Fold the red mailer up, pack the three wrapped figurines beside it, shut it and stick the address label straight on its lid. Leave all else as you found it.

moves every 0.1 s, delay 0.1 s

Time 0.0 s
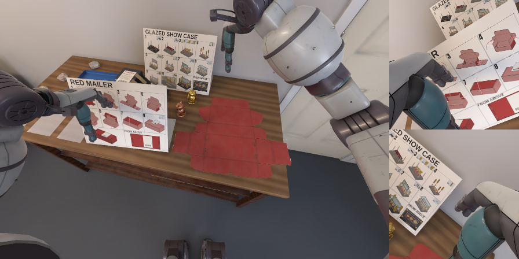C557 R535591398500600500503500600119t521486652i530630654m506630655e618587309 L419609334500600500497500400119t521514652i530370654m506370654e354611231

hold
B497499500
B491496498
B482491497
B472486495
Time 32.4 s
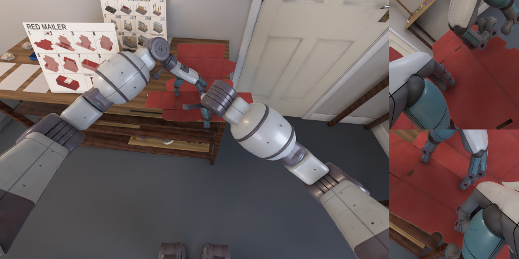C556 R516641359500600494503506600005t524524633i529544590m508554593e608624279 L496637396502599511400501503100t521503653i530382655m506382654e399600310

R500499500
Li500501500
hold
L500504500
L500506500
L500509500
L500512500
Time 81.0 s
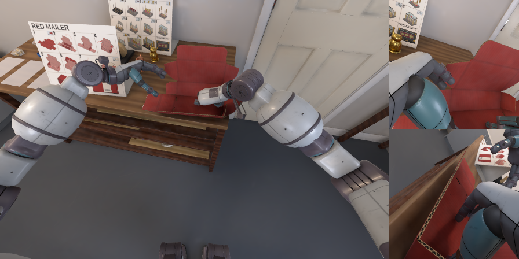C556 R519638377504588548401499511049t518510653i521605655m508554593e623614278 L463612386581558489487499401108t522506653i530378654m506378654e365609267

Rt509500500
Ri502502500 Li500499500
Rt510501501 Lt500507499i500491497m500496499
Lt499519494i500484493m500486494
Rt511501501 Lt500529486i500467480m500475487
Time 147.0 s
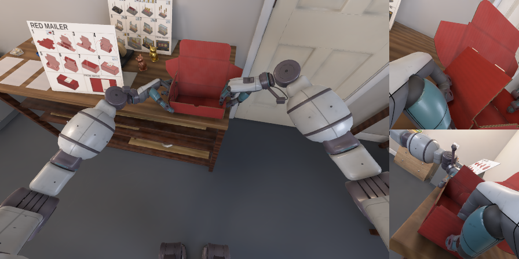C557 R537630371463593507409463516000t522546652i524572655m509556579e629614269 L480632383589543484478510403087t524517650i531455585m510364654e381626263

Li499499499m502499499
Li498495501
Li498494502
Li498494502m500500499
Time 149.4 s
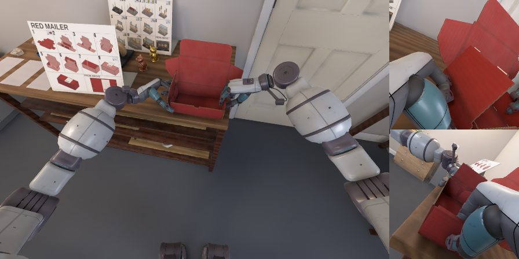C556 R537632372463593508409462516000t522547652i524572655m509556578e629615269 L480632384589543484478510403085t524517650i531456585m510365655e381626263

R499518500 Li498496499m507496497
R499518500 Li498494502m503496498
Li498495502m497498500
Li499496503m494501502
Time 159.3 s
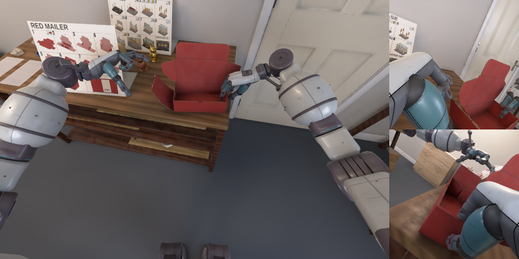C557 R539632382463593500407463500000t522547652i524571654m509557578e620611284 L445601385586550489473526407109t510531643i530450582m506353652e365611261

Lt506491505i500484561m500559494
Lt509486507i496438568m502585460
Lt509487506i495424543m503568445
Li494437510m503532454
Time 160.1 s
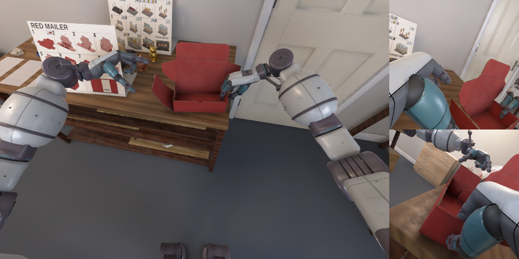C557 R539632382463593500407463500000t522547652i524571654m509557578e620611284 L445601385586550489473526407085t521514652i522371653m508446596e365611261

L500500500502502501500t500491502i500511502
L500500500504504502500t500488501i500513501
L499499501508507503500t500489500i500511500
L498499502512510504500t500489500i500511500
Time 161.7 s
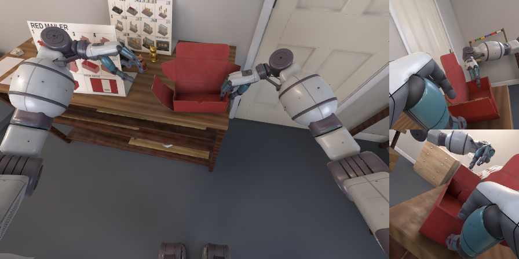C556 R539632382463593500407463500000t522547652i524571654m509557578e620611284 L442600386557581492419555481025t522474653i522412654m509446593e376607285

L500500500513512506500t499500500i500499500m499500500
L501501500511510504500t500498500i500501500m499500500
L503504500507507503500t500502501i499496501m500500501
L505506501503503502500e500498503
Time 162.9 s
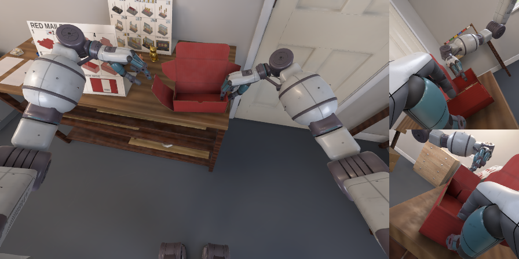C557 R539632382463593500407463500000t522547652i524571654m509557578e620611283 L448608386550586499414550505023t521472654i522412655m509446593e380607289

hold
L501501500
hold
hold
R499503500
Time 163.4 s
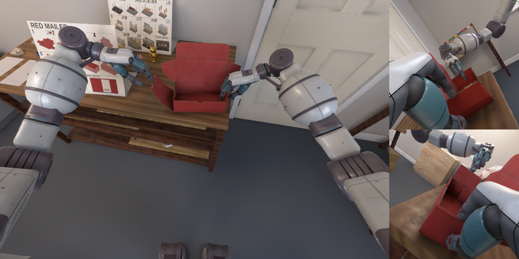C557 R539632382463593500407463500000t522547652i524571654m509557578e620611283 L449608386550586499414550505023t521472654i522412655m509446593e380608289

R498505500
hold
R499505501
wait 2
L497507500
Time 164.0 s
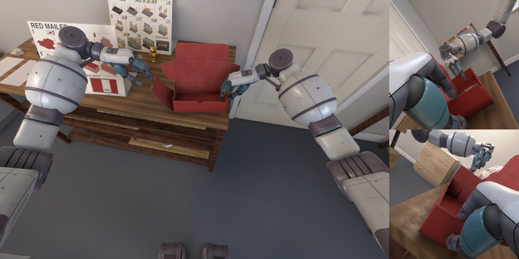C556 R539632382463593501407463500000t522547651i524571654m509557578e620611284 L449608386550586499414550505023t521472654i522412655m509446593e380608289

L495515500
L492524500
L490529500500499500500
L493527499500499499500
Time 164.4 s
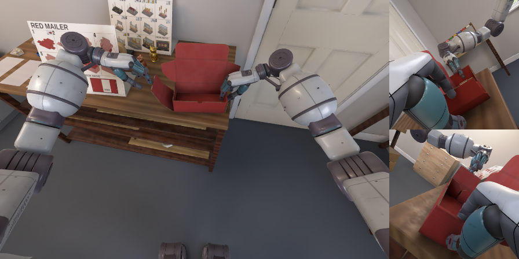C556 R539632382463593501407463500000t522547651i524571654m509557578e620611284 L446616386550586499414550504023t521472654i522412655m509446593e380610286

L500521499500500497500
L511511499500500495500
L519504500500500494500
L524499500500500494500
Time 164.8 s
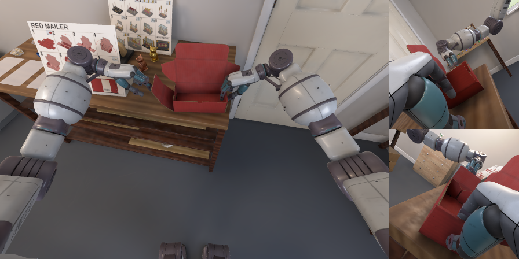C556 R539632382463593501407463500000t522547651i524571654m509557578e620611284 L448623385555583499417555504023t521472654i522412655m509446593e384615284

L525497500499500494500
L524495500499500495500e509506501
L524493500500500497500
L524492500
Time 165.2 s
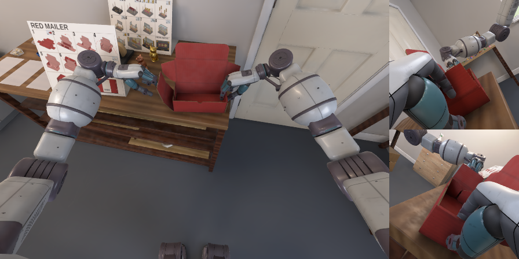C556 R539632382463593501407463500000t522547651i524571654m509557578e620611284 L459621385561579499421561504023t521472654i522412655m509446593e388618285

L525493499
L525497500
L526500500
L525502500
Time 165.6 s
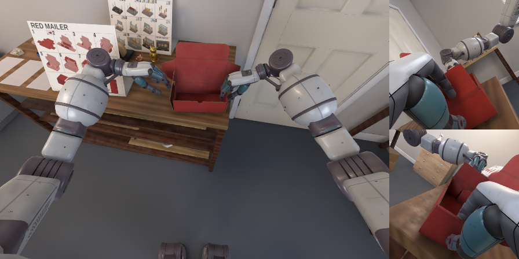C556 R539632382463593501407463500000t522547651i524571654m509557578e620611284 L470618384562579499421562504023t521472654i522412655m509446593e392619286

L525505500500500501500i500498500
L521509500500500504500
L516510500500500507500
L511508501500500511500i499498500
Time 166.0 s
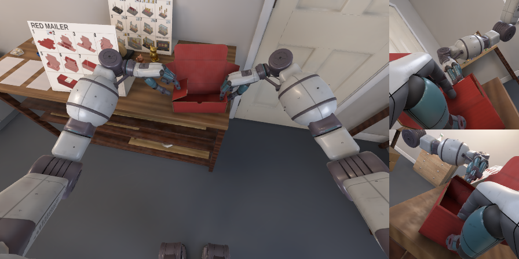C556 R539632382463593501407463499000t522547651i524571654m509557578e620611284 L479621384559581499419559504023t521472654i522412655m509446593e395620288

L507505501501499514500
L506504501501499516500
L506504501501500517500
L506504501500500517500t500500499e494482515
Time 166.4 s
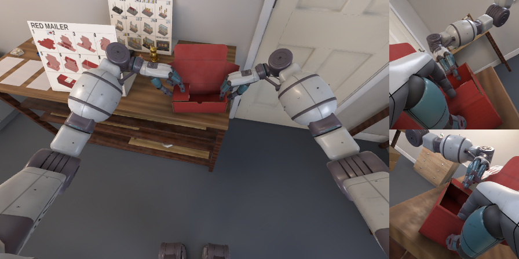C556 R539632382464593501407464499000t522547651i524571654m509557578e620611284 L482623384540592500409540504024t521473654i522411655m509446593e393615293

L505504501500500517500
L505505500501500517500t500499499
L505506500501500516500
L504509501501500515500t500496500i500504500m500500499
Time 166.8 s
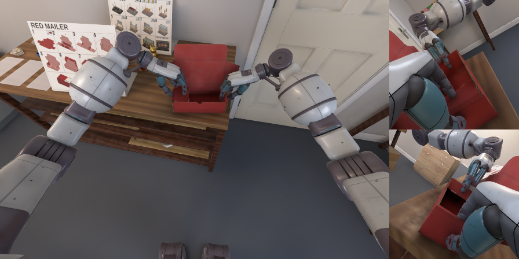C556 R539632382464593501407464499000t522547651i524571654m509557578e620611284 L483625384516599501401516504024t521473653i522411655m509446593e393608300

L504511501500500512500t501494499i501506499m500500496
L503511501500500507500
L502510501500500503500t500493499m500500496
L501508501500500501500m500500496
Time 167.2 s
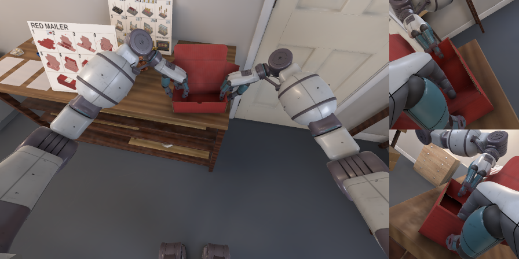C556 R539632382464593501407464499000t522547651i524571654m509557578e620611284 L483628384501600501400501504020t522471653i523416654m509446589e394606302

Lt500495500i500500501m500500496
Lt500496500i499498501m500500496
L502502500t500498500
Lt500498500i499498500m500500499
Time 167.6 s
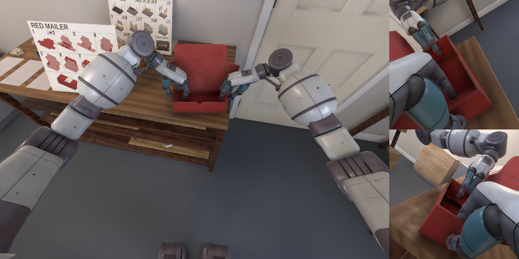C556 R539632382464593501407464499000t522547651i524571654m509557578e620611284 L483629384500600501400500504020t522471653i523415654m509446584e394606302

Lm500500502
Lt501496500
L500502500t501488498i501507499
L499503500t502484496i502512497m500500499
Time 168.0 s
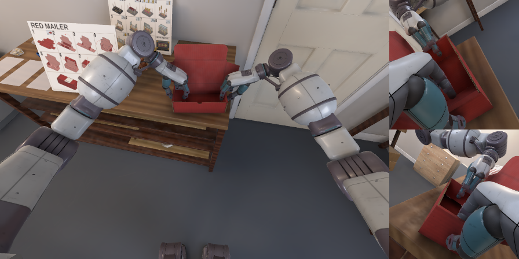C556 R539632382464593501407464499000t522547651i524571654m509557578e620611284 L483629384500600501400500504022t522472653i522414654m509446585e394606302

L498503500t501482496i502514497
L498502501t501483496i502512497m500500498
L498501501t501484496
L499501501t501484496i501508498m500499498
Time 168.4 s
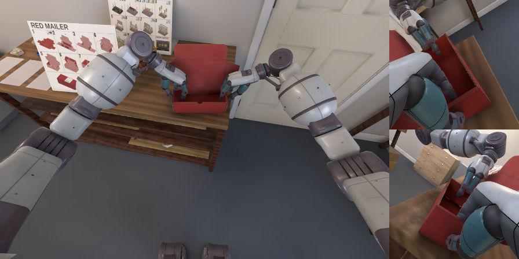C556 R539632382464593501407464499000t522547651i524571654m509557578e620611284 L482630384500600501400500504009t523464652i524424652m509446584e393606302

L498500500500500497500t501484496i501509498
L497500500500500493500t501484496i501510498m500499498
L496500501499500490500t501484496i502511497
L496499501499500488500t501483496i502515496
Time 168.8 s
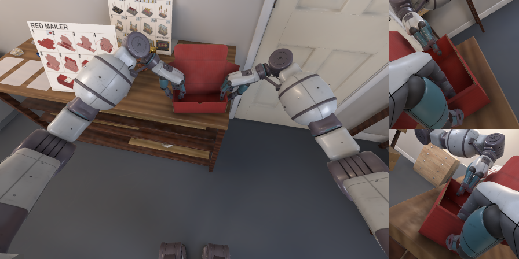C556 R539632382464593501407464499000t522547651i524571654m509557578e620611284 L480630384506600501400506504004t523459651i524424653m509445582e392608299

L496499501499500487500t502483495i503517495m500500499
L496500501500500487500t502482495i503519494
R499505500 L497501501500500487500t502481494i504521493m500500498
L497500501499501487500t502481494i504522492
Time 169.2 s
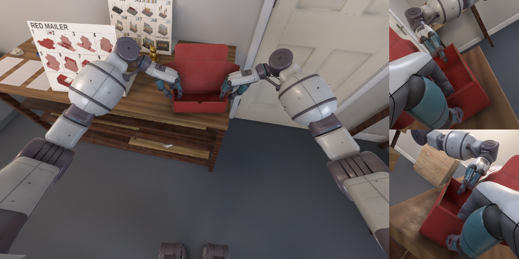C556 R539632382463593501407463500000t522547651i524571654m509557578e620611284 L479629384524597501403524504002t523456651i524423654m509445581e391612293

L498500501499501489500
L499501501500500493500i503523491
L500501500500500496500
hold
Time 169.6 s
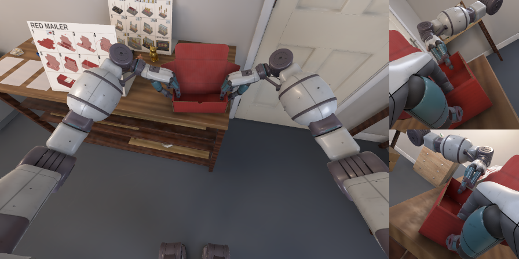C556 R539632382463593501407463500000t522547651i524571654m509557578e620611284 L478629384537593500407537504000t523454651i525427653m509445579e391615291

Li503516493
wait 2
L500503500t502486495i502514495
L500506500t501489496i500511496
L500508500t501492498i500509497
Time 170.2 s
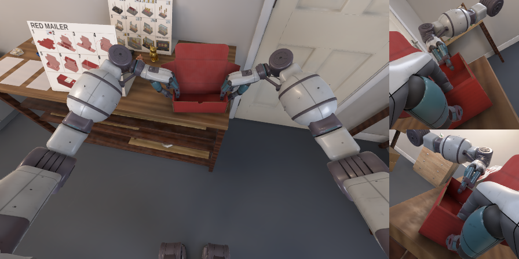C556 R539632382463593501407463500000t522547651i524571654m509557578e620611284 L478629384538593500407538504000t523453651i525428653m509445579e391615290

L501509500t501494498i500507497
L501511501t501495499i501506498
L501514501t501497499i501506498
L501516501t501499500
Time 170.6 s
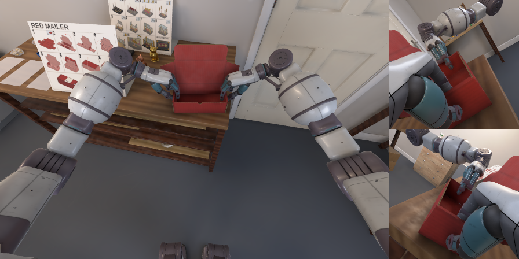C556 R539632382464593501407464500000t522547651i524571654m509557578e620611284 L478631384538592500408538504000t523453651i524427653m509445579e392616290

L501515501t499497500i501505499
L501519501t499498500
L501522501
L501525501
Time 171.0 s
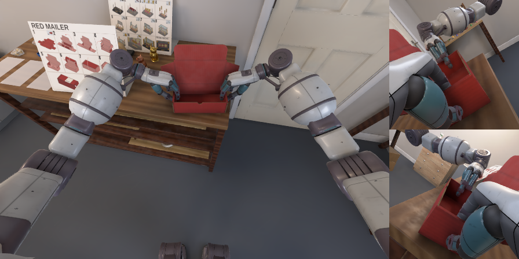C556 R539633383464593500407464500000t522547651i524571654m509557579e620611285 L478632385539592501408539505000t523454651i524427654m509443578e392617290

L501527501
hold
L502526501m500502501
L502519500
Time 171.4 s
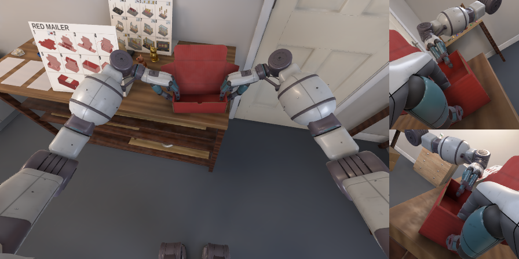C556 R539633383464593501407464500000t522547651i524571654m509557579e620611285 L478633385539592502408539505000t523454651i525427654m509442578e392617290

L501512500
L501505500
L501499500t499495499i500506498
L502498500
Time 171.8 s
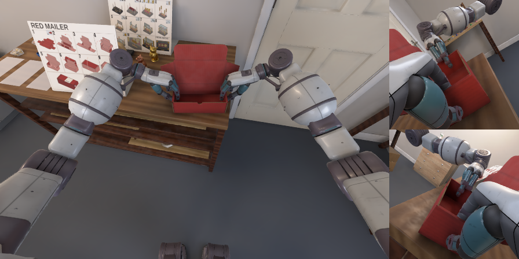C556 R539632382464593501407464499000t522547651i524571654m509557578e620611284 L478632384538592501408538504000t523455652i525427654m509444578e392617290

L501498501
hold
hold
R499504501 Lt500491498i501508498
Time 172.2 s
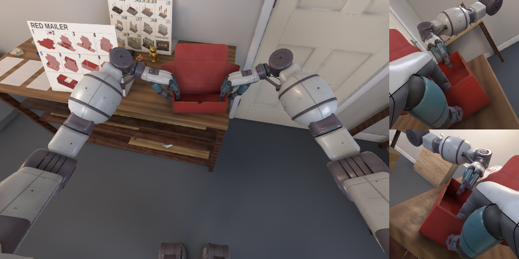C556 R539632382463593501407463499000t522547651i524571654m509557578e620611284 L478631384538593500407538504000t523455652i524428653m509444579e392616290

R499502501 Lt501484494i503516494m500500501
R499500501 L501500500t502480492i504520492
R499497501 L501498501t502479492i504521492
R499495502e501496503 L500497503
R498495504500501501500 L500496505500501500500m500500499
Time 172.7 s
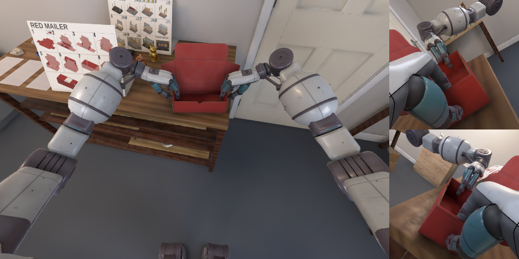C557 R539631382464593500407464500000t522547652i524571654m509557579e621610284 L478630384538593500407538504000t524454652i526429654m509444579e392616290

R498497507 L500498509500502500500m500500499
R499499509500502501500 L500499514500502500500
R499500511500503501500 L500500517500503500500
R499501510 L501501516
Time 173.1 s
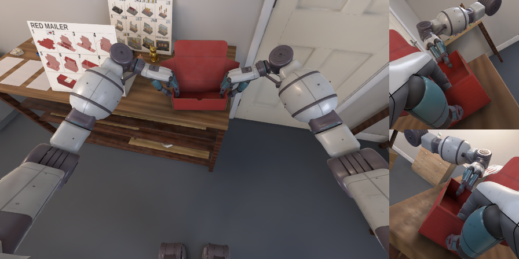C557 R539630385463593501407463502000t522547652i524571654m509557579e619609286 L478629389537593499407537506000t524454652i526429654m509444578e395613296

R499502508500502501500 L501502513500502499500
R498503505 L500504508
R499504502 L500504504501501500500
R499503500 L501504501
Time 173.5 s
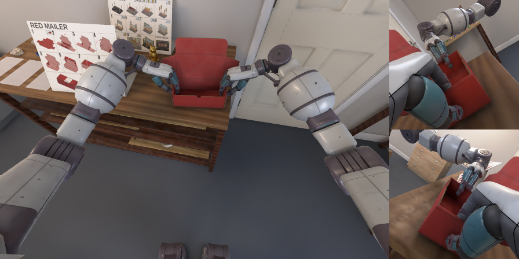C557 R538631388463593502407463504000t522547652i524571654m509557579e618610287 L478631393538593497408538508000t524454652i526429654m509444578e398612299

R500502500
hold
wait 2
R499501500t501511496i502489496 Lt501489496i501510496
Rt500501500i500499500 Lt501500500i500501500
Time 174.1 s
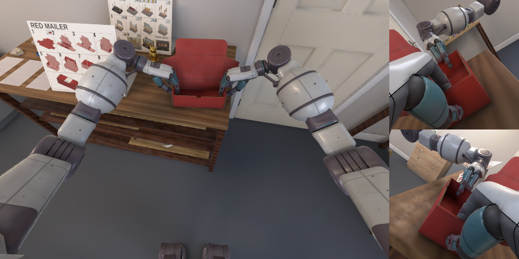C557 R538632388463593502407463504000t522547652i524571654m509557579e618610287 L478631394537593498408537509000t524454652i526429654m509444578e398612299

R499500500t500499500i500501500 Lt500501500i500499500
hold
Rt500500499i500501500 Lt500500499i500499500
Rt501500500i500501500 Li500499500
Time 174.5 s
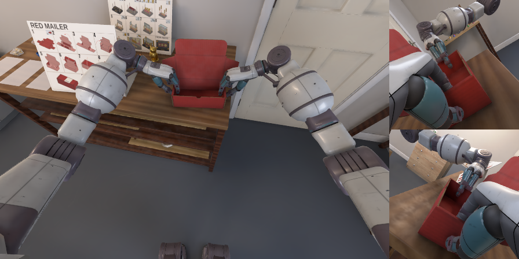C557 R538632388463593502407463504000t522544652i524573654m509556579e618610287 L478631393538593498408538509001t524457652i525427654m509444578e398612299

Rt500496500i499505500m500500501 Lt500504500i500495500m500500501
Rt500490501i499510500m500499506 Lt498511501i498490500m500501506
Rt499484501i498512500m500499505 Lt498517501i497487501m500502509
Rt499485501i498513500m500499508 Lt498515501i497487501m500502509
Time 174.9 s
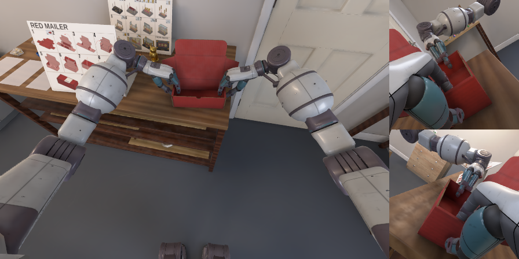C557 R538632388463593502407463504009t522538652i523580655m509555582e618610287 L478631393538593498408538509010t523464652i524420654m509445582e398612299

Rm499501506 Lt499508500m500500507
Rm499502507 Li499496500m500500503
Rm500500506 L500501500m500499504
Rm500500507 Lm500499505
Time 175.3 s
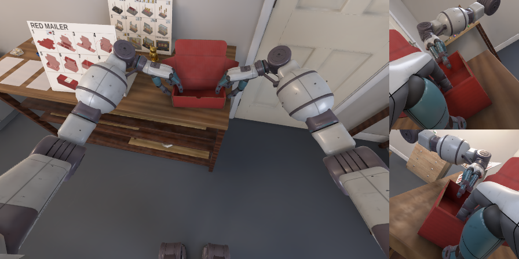C556 R538631388462593502407462504027t521526653i522591655m508556588e618610287 L478631394538593498408538509026t521474653i522410655m509446589e398612299

Rm500500507
Rm500500508 L501501500t500500501m499498506
R498502500 L501501500
R498501500 L501500501
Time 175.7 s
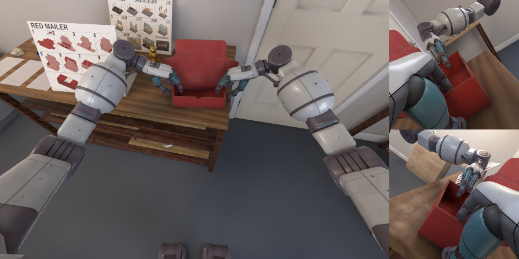C556 R538631388462593502408462504027t521525653i522591655m509553593e618610287 L478631394538593498408538509027t521475653i522409655m509446593e398612299

R498499500499500498500m499502505 L501498501499500501500
R498494499499501496500 L501493500500500503500e495493504
R497487497499501495500m499501503 L500486499501500505500
R498479495500501493500m500501499 L500479498501500507500m500500499
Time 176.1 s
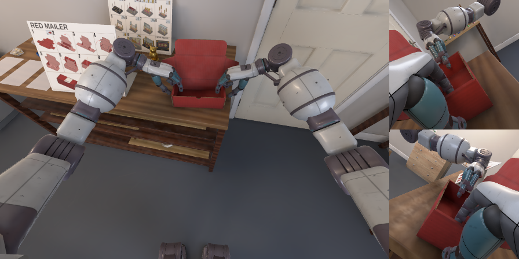C557 R538629388465594502406465506027t521525653i522591655m508555598e619608287 L478628393535594498407535509027t521475654i522409655m508445596e396609300

R498475494501502492500m500501496 L500475497502500508500m500501498
R499473494502502491500m500500496 L500475496503499509500m500501497
R499475493504501490500 L499475495506499509500
R499476492507501489500m500499498 L498477493508499509500
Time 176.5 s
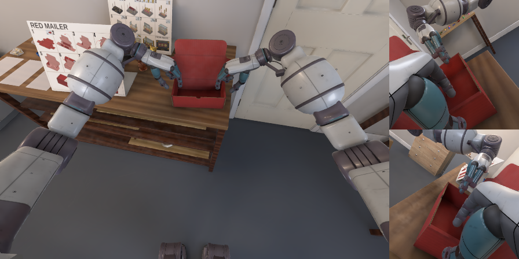C557 R538618385478597505403477508027t521525653i522591655m508555595e623602290 L477618392523597503403523509027t521475654i522410655m508445594e393604303

R499480492507501491500e512485501 L498481493508499508500
R500485494506500493500 L499486494507500506500
R501492497503500496500 L500492497504500503500
R500498499501500499500 L500498499501500501500
